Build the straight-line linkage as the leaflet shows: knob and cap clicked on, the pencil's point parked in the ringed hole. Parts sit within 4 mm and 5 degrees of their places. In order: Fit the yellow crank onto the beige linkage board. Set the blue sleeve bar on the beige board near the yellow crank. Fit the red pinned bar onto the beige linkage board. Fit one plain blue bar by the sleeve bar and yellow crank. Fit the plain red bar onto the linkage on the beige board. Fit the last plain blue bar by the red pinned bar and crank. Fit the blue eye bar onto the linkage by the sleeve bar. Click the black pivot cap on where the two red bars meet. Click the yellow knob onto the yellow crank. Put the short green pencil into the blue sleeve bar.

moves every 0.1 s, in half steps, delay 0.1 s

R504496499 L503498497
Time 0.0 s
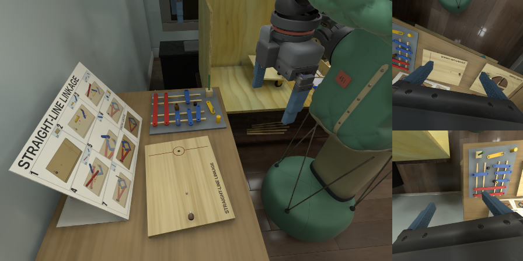C545 R479568478500600500526500403110e576506559 L535566335500600500526500403110e620532243

R499496508 L501500507500496500500
R495496525 L497506518500492500460
R489498549 L491522548500480500460
R483498573 L483540578500464500460e442482540
R482498577 L477554602500452500500e425472557
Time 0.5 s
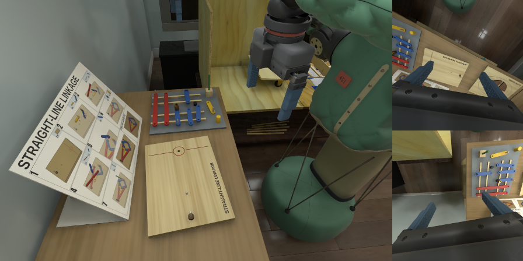C545 R476568487500600500526500403110e578510564 L533571344500600500540500408110e613529248

R484498564 L476558610500446503500e420472566
R491496542 L475564612501442502500e415474573
R497494521 L475564609501438502460e415476579
L477562607501438502460e416478586
R504496499 L478564609501438502500e417480590
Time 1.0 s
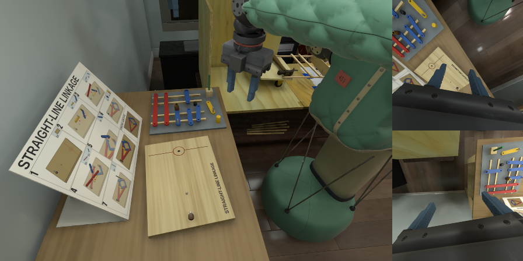C545 R473568497500600500526499403110e579513567 L526585370500600499577499436042e598522262

L476564610501438502500e418484597
L475564609501438502500e420486600
L477566607501438502500e423492606
L476568610501440502500e422496612
L477570607501444502500e425504615
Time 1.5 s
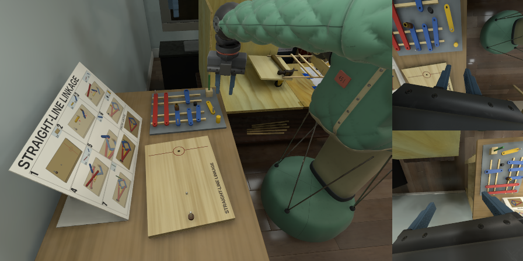C545 R473568497500600500526500403110e580513568 L520603398501600499599499486031e579516287

L477572607501448502500e428510618
L477572602501456502500
L479570589501468502500
L485562566501480502500
L493546538
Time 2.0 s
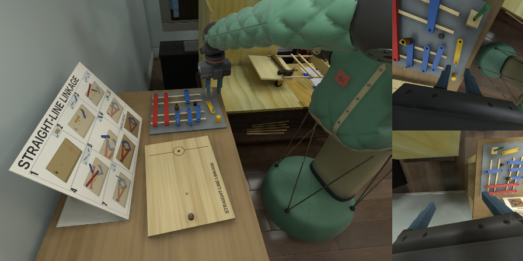C545 R473569497500600500526500403110e579513567 L514622424501600499597499524031e562518315

L499532517
L501514504
L502504499
hold
hold
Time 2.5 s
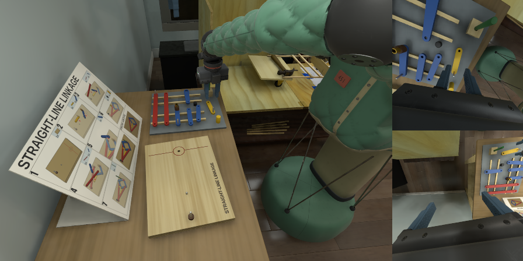C545 R473568497500600500526500403110e580513567 L513628427500600500597500526031e558522321

hold
hold
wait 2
R505494496 L504494499
R505492496 L506494498
hold
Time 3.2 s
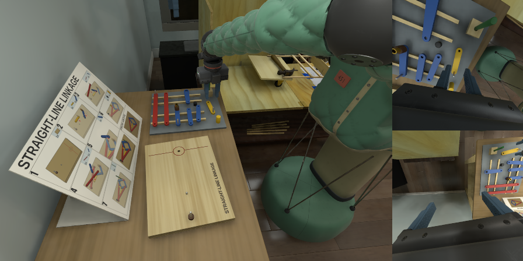C545 R474568497500600500526500403110e580513567 L513628427500600500597500526031e558522321

hold
R504496499
hold
hold
L502496499
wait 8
L502510499500500500497e491510511
L500524497
L499542498
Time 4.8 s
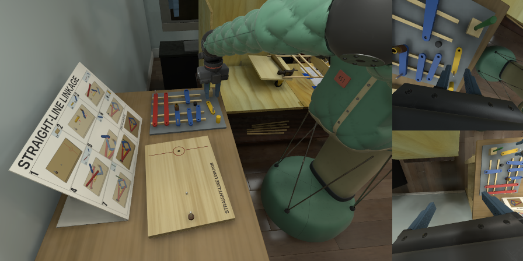C545 R474568497500600500526500403110e580513567 L513630427501600500597499526031e558522322

L497552497
L499552496
L500538497
L504520499
L504510499
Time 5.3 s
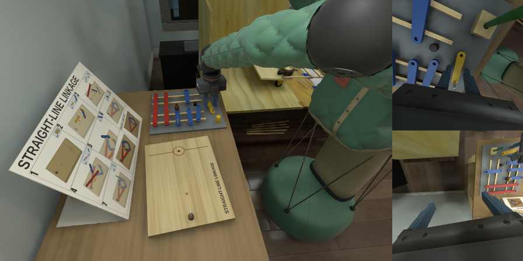C545 R474568497500600500526500403110e580513567 L512642427501600500597499526028e554528323

hold
hold
L502496499501500502471
hold
hold
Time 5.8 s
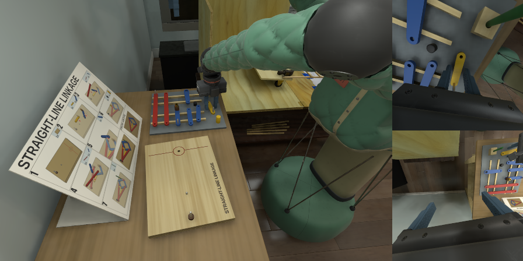C545 R474568497500600500526500403110e580513567 L512642427500600500597500526027e554528323

hold
hold
hold
L502488499
L502478496500496500500
L496460477500478500500
